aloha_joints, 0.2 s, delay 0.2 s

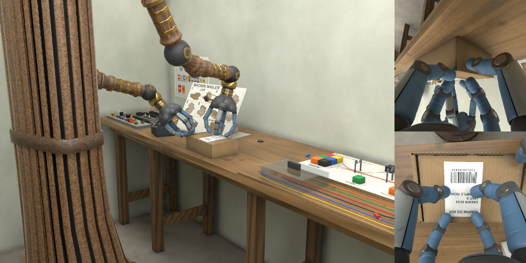R joints 3 25 -2 54 7 -94 -24, 628 -226 100, -26 11 -96, 90 40 -20, 62, tips 0 -38 179, 38 0 179, 1 44 181, -43 4 180. L joints -16 5 0 68 46 -51 -118, 598 -69 79, 27 -66 -70, 44 73 -51, 37, tips 0 28 178, 13 -11 170, 0 -28 179, -28 0 179. Torso joints 704. Base. Camera -1090 -1367 594, 78 58 -23, 59 -81 -1
[-0.279, 0.080, 0.002, 1.191, 0.800, -0.889, -2.064, 0.19, 0.000, 0.028, 0.178, 0.013, -0.011, 0.170, 0.000, -0.028, 0.179, -0.028, 0.000, 0.179, 0.046, 0.432, -0.037, 0.939, 0.119, -1.637, -0.421, 0.32, 0.000, -0.038, 0.179, 0.038, 0.000, 0.179, 0.001, 0.044, 0.181, -0.043, 0.004, 0.180, 0.704, 0.000, 0.000, 0.000]

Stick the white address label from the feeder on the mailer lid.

[-0.290, 0.091, -0.006, 1.149, 0.798, -0.842, -2.072, 0.19, 0.000, 0.028, 0.178, 0.070, 0.021, 0.185, 0.000, -0.028, 0.179, -0.028, 0.000, 0.178, 0.031, 0.321, -0.044, 1.092, 0.111, -1.643, -0.392, 0.32, 0.000, -0.038, 0.179, 0.038, 0.000, 0.179, 0.004, 0.044, 0.181, -0.046, -0.001, 0.181, 0.702, 0.000, 0.000, 0.000]
